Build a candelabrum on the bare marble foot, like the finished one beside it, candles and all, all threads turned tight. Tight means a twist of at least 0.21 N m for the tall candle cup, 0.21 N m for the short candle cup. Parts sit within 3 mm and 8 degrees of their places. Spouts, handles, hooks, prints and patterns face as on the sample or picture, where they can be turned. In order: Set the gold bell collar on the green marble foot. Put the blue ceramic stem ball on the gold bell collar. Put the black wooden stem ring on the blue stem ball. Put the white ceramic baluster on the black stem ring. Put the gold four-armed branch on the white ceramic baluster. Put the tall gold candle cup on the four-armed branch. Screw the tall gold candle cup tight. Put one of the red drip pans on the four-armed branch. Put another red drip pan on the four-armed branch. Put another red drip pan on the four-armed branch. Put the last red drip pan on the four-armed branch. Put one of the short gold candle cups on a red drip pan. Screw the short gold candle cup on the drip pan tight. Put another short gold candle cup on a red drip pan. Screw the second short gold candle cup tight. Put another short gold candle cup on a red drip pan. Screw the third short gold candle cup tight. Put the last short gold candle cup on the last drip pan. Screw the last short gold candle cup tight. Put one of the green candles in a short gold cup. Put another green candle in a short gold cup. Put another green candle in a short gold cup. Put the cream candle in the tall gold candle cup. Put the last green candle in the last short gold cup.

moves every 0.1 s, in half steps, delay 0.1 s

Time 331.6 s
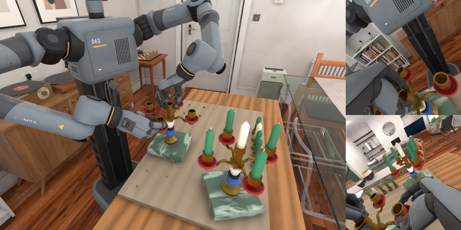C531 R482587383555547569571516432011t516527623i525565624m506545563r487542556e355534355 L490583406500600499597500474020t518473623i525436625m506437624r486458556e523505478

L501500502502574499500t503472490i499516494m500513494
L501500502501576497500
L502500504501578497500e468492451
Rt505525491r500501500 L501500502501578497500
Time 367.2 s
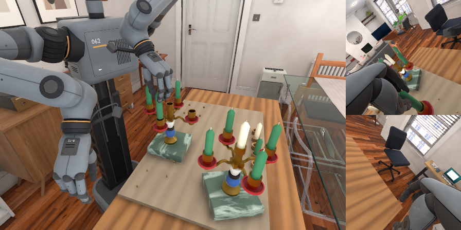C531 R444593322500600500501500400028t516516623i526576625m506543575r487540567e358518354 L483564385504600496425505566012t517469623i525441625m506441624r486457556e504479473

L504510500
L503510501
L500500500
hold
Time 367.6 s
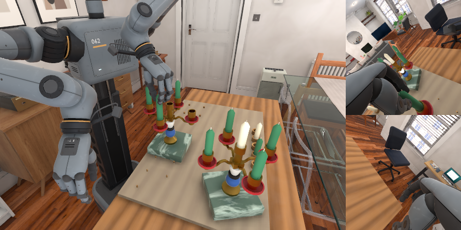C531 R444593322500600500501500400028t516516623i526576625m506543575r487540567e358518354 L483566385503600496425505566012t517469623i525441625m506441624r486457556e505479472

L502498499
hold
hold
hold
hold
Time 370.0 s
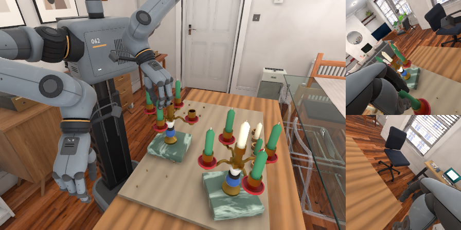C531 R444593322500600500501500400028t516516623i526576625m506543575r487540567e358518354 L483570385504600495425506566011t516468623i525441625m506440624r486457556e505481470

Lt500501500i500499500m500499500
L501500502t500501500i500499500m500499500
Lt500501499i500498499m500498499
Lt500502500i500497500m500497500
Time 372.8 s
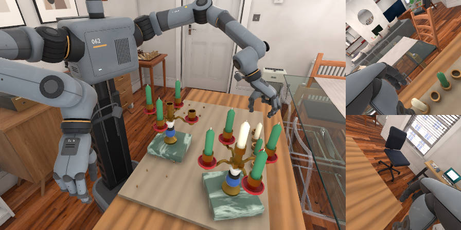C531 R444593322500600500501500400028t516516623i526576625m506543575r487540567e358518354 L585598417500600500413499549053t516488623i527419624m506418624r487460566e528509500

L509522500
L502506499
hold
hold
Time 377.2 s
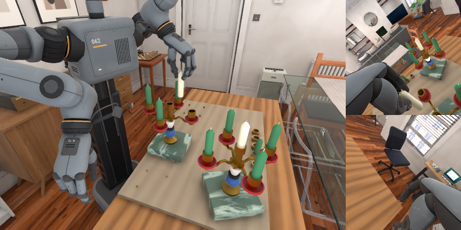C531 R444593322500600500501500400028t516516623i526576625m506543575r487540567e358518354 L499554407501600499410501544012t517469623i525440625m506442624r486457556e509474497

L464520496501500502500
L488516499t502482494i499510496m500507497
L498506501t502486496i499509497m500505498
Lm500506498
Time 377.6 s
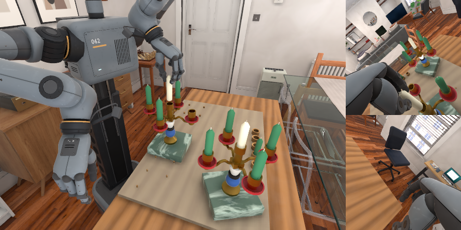C531 R444593322500600500501500400028t516516623i526576625m506543575r487540567e358518354 L491557406500600500410500544012t517469623i525440625m506441624r486457556e506473490

Lt502485495
hold
hold
L498508501497500495500
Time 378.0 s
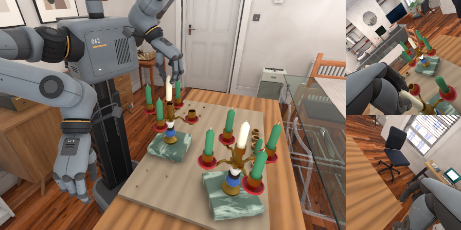C531 R444593322500600500501500400028t516516623i526576625m506543575r487540567e358518354 L491557406500600500410500544012t517469623i525439625m506441625r486457556e506473490

L496516502495500491500
L496512500496500493500
hold
hold
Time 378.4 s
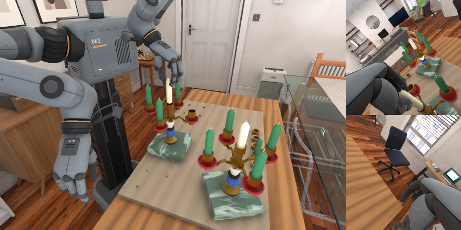C531 R444593322500600500501500400028t516516623i526576625m506543575r487540567e358518354 L491559406505600497410505544012t517469623i525439625m506441625r486457556e504472488

hold
hold
L499502503501500497500
L496506502502498495500
L498508501
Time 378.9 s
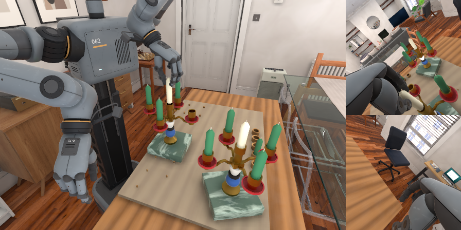C531 R444593322500600500501500400028t516516623i526576625m506543575r487540567e358518354 L491559406505600497410506544012t517469623i525439625m506441625r486457556e504472488

L503510501
L504510503
L504510503
L501512502
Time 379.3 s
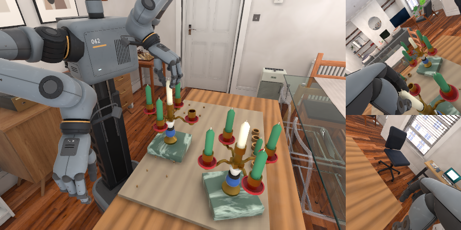C531 R444593322500600500501500400028t516516623i526576625m506543575r487540567e358518354 L491561406507600498410507543012t517469623i525439625m506441625r486457556e504472486

L498514501t501483495i499511496m500508496
L500500500t502480493i499513495m500509495
Lt502478492i499514495m500510495
hold
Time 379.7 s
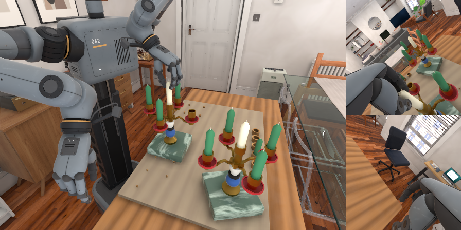C531 R444593322500600500501500400028t516516623i526576625m506543575r487540567e358518354 L490562406507600498410507543012t517469623i525440625m506441624r486457556e504472485

hold
hold
hold
L500504500t502477492m500510495
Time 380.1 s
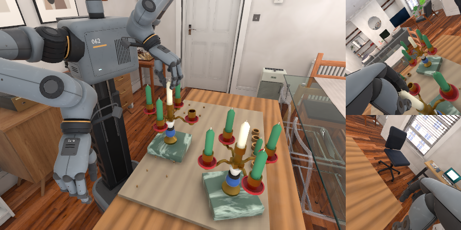C531 R444593322500600500501500400028t516516623i526576625m506543575r487540567e358518354 L491562406507600498410507543012t517469623i525440625m506441624r486457556e504472485

L500512500t504468486i499519492m500515492
L501520502t504469487i499518493m500514493
L501524502t505466484i498520491m500516491
L501526502m500516492
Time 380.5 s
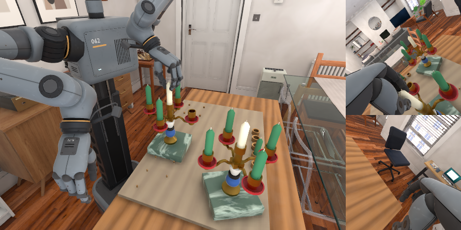C531 R444593322500600500501500400028t516516623i526576625m506543575r487540567e358518354 L491564406507600498410507543011t516468623i525440625m506442624r486457556e504473484

L503526501
hold
hold
L501510502
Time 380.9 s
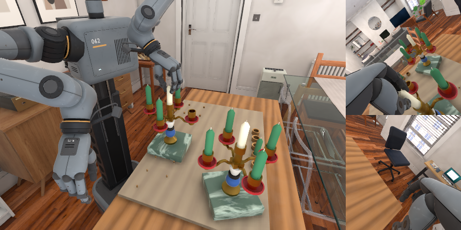C531 R444593322500600500501500400028t516516623i526576625m506543575r487540567e358518354 L491567406507600498410508543011t516468622i525440625m506441624r486457556e504474483

hold
hold
L501512502
L501516502
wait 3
L501506502t502483494i499511496m500509496
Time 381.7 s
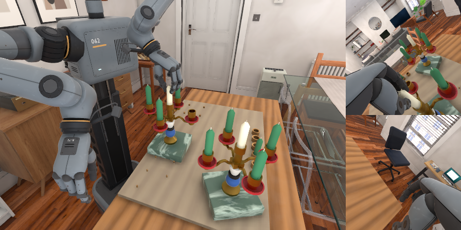C531 R444593322500600500501500400028t516516623i526576625m506543575r487540567e358518354 L491567406507600497410508543011t516467622i525440625m506441624r486457556e504474483

L501500502500500500500t500499500i500500501m500501500
L500500500t500501500i500499500m500499500
Lt500501500i500498500m500498500
L498500501t500501499i500498499m500498499
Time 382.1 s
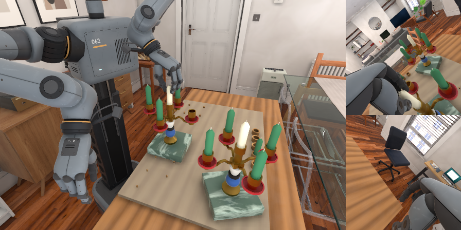C531 R444593322500600500501500400028t516516623i526576625m506543575r487540567e358518354 L491566406507600497410508543015t516470623i525438625m506440625r486457556e504474483

Lt500502500i500498500m500498500
Lt500508500i501492500m500490500r500501504
L502498504t500513501i501486500m500482500r500501505
L511486521t500516501i502483500m500481500r500500506
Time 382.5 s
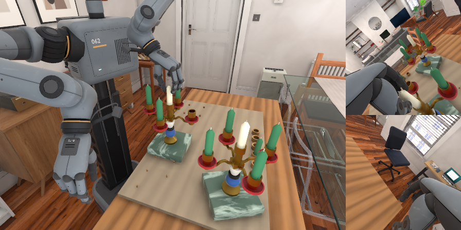C531 R444593322500600500501500400028t516516623i526576625m506543575r487540567e358518354 L491566406507600497410508543025t516474623i525432625m506433625r487458558e504474483

L523478536i501489500m500488500r500501506
L549490531500502500500r500501505
L576508513501502502500
L592526491r500501502e527524522
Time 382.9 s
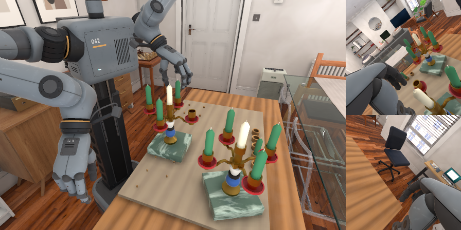C531 R444593322500600500501500400028t516516623i526576625m506543575r487540567e358518354 L498564412507600497411508544053t516488624i527419625m506418625r487459565e507474492

L597538475501502502500e524528503
L596540469501502502500t501500500e527532495
L595540472501502502500e527536491
L596540473501502502500e525536487
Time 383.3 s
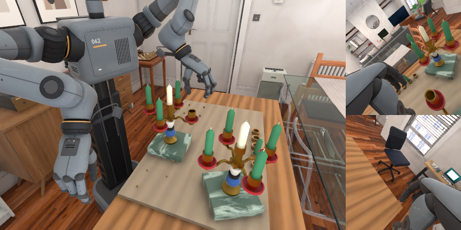C531 R444593322500600500501500400028t516516623i526576625m506543575r487540567e358518354 L519572407505600499411505545053t517488624i527419625m506418625r487460566e513480495

L598542472501502502500
L598540472
L597540471498502501500
L597540471499502503500
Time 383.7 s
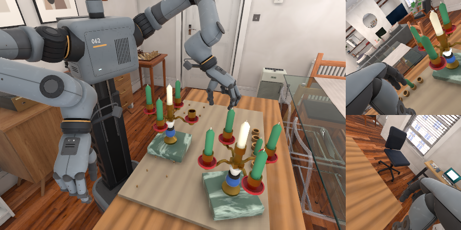C531 R444593322500600500501500400028t516516623i526576625m506543575r487540567e358518354 L541581401503600500411503546053t517488624i527419625m506418625r487460566e519489491

L597540471499502503500
L595540471498502501500
L595540471498502501500
L591542472501502502500
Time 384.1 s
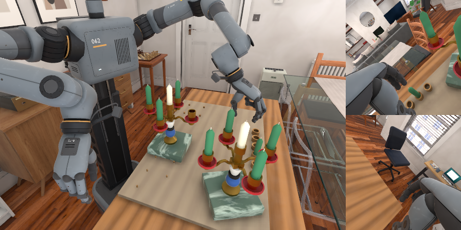C531 R444593322500600500501500400028t516516623i526576625m506543575r487540567e358518354 L562590395501600500412501548053t517488624i527419625m506418625r487460566e523500486

L580544473
L551544481498502501500
L524538490
L509522495
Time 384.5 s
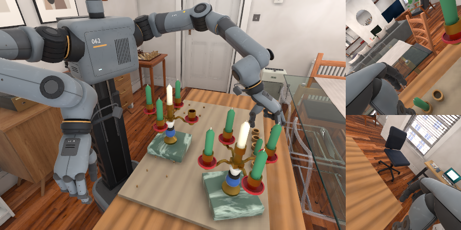C531 R444593322500600500501500400028t516516623i526576625m506543575r487540567e358518354 L577600391500600501413499549053t517488624i527419625m506418625r487460566e526514479

L501506497
hold
hold
hold
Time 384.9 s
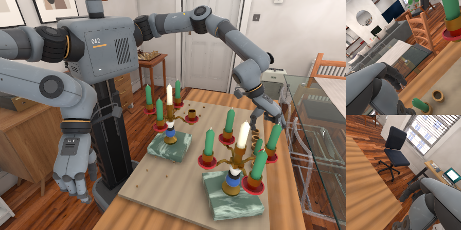C531 R444593322500600500501500400028t516516623i526576625m506543575r487540567e358518354 L577602391500600500413500549053t517488624i527419625m506418625r487460566e526517478

hold
L499524498t500494500i499505500m500506500
L499548498t500489500i499511500m500511500
L499558498t500488500i499512500m500512500
L501550497t500489500i499513500m500512500
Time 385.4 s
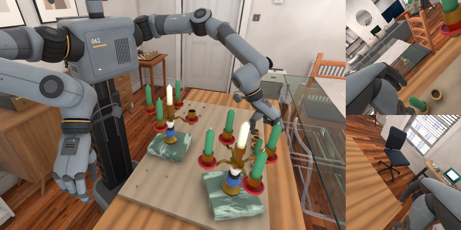C531 R444593322500600500501500400028t516516623i526576625m506543575r487540567e358518354 L577607390500600500413500549044t517484624i526423625m506423625r487460566e526520477

L499536498t500490500i499513500m500512500
L500518500t500490500i499507500m500511500
Lt500491500i499506500m500505500
L499500503t500501500
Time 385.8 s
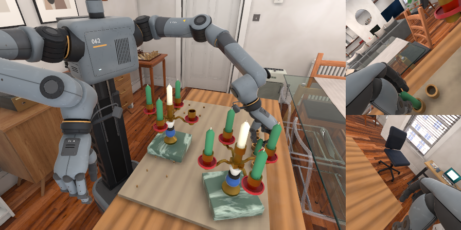C531 R444593322500600500501500400028t516516623i526576625m506543575r487540567e358518354 L577615390500600500413500549017t517471624i525438625m506438625r487460566e525525474

Lt501488496i499509497m500506497r500500499
Lt503476490i499515494m500512494r500500497
Lt503475490
Lt503478492r500500497
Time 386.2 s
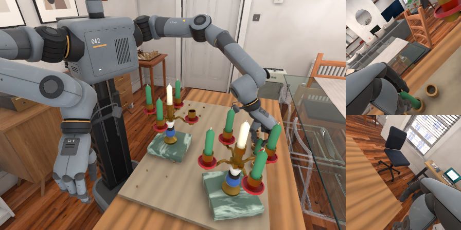C531 R444593322500600500501500400028t516516623i526576625m506543575r487540567e358518354 L577615390500600500413500549012t517469623i525441625m506440624r487460565e525525475

Lr500500497
Lt503478492i499514495m500511495r500500497
L500496500r500500497
L500480500
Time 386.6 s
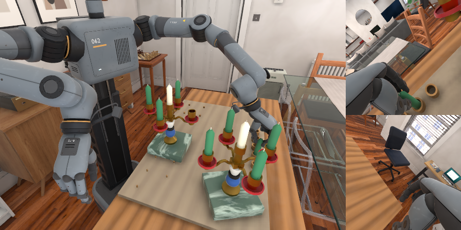C531 R444593322500600500501500400028t516516623i526576625m506543575r487540567e358518354 L577615390500600500413500549012t517469623i525441625m506440624r487460561e525525475

L500460500r500499497e500470504
L494448501
L484446504500502500500
L458444506500504500500m500510496r500499499
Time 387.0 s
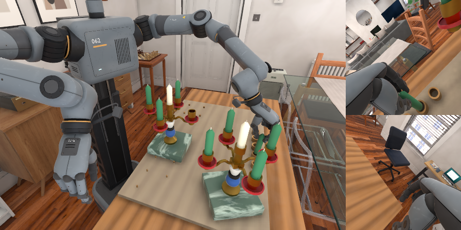C531 R444593322500600500501500400028t516516623i526576625m506543575r487540567e358518354 L577608390500600500413500549012t517469623i525441625m506440624r487459558e525519476

L432442508500506500500
L420440510502508499500t502479493r500499499
L418440511503508501500
L418442511501506502500i499513496r500499499
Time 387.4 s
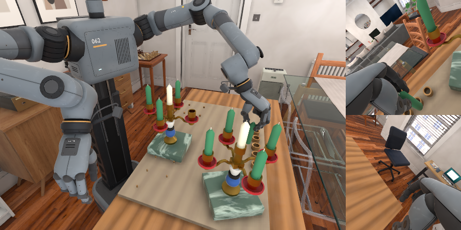C531 R444593322500600500501500400028t516516623i526576625m506543575r487540567e358518354 L564596392501600500415501553012t517469623i525441625m506440624r487458557e524506482

L418442511501506502500t503480493i499512496
L420442510501508502500m500509496
L420442510501508502500t503482494i499511496
L418442511500508500500m500508497e480456522
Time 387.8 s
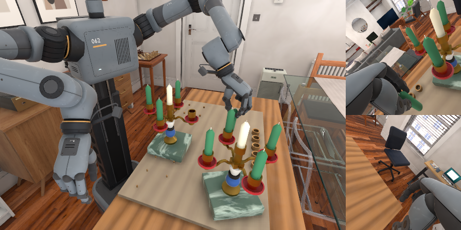C531 R444593322500600500501500400028t516516623i526576625m506543575r487540567e358518354 L547583394500600500418500557012t517469623i525441625m506440624r486457556e522495488

L418442511502508499500t502483495e478456518
L420442510503506501500e480462517
L419440508501506502500
L421444509501508502500t502484495i499510497m500507497
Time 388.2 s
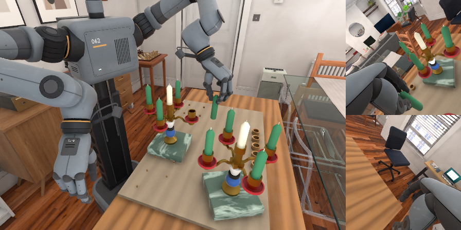C531 R444593322500600500501500400028t516516623i526576625m506543575r487540567e358518354 L529570396501600500421501561012t517470623i525441625m506441625r486457556e517486493

L426450509501508502500
L444472509
L462492506500502500500
L483502502
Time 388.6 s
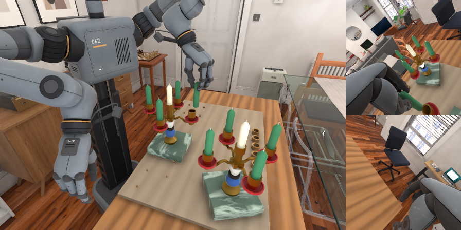C531 R444593322500600500501500400028t516516623i526576625m506543575r487540567e358518354 L514560398500600500424500565012t517470623i525441625m506441625r486457556e514481496

hold
L502500499
Lt502485495i499509496
L498500501
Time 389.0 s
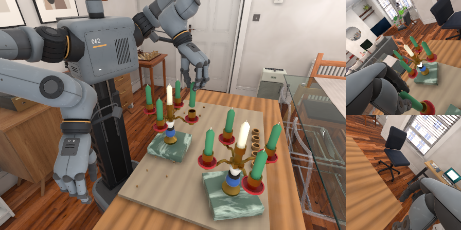C531 R444593322500600500501500400028t516516623i526576625m506543575r487540567e358518354 L512560398500600500424500565012t517470623i525441625m506441625r486457556e514480496

L496512500495502498500
L496522500490502494500t502481494i499511496m500508496
L498516501493500495500t503478493i499512496m500509496
Lt503477492i499513495m500510495
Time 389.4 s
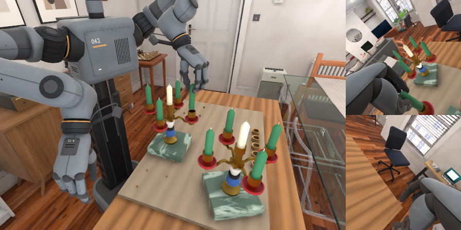C531 R444593322500600500501500400028t516516623i526576625m506543575r487540567e358518354 L511563398502600496425504566012t517470623i525441625m506441624r486457556e514480495

hold
hold
L500502500
L497506499504500498500t503478493m500509496
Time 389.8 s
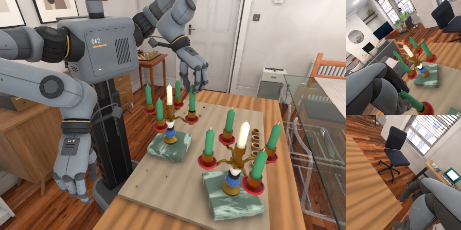C531 R444593322500600500501500400028t516516623i526576625m506543575r487540567e358518354 L511563398503600495425506566012t517469623i525441625m506441624r486457556e514480495

L500510500
L502510499502500499500
L504510500t502480494i499512496e496498493
L503510501t502481494i499511496m500508497
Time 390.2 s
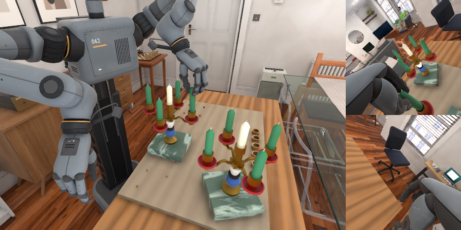C531 R444593322500600500501500400028t516516623i526576625m506543575r487540567e358518354 L511565398504600497425505566012t517469623i525441625m506441624r486457556e514481494

L500500500
Lt502482494
L502498499
hold
